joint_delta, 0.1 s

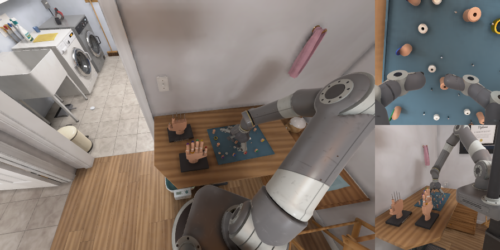R joints 21 43 29 117 -48 33 -15, 532 36 62, 2 2 -100, 73 68 3, 25, tips 0 -29 158, 30 124 157, 0 19 160, -30 120 161. Torso joints 859. Base. Head 20 54. Camera 8 181 879, 55 20 -81, 34 -94 0

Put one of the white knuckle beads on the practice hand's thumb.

R494531473491485469508494t500506500i500499500m500500500r500505496 B500500500
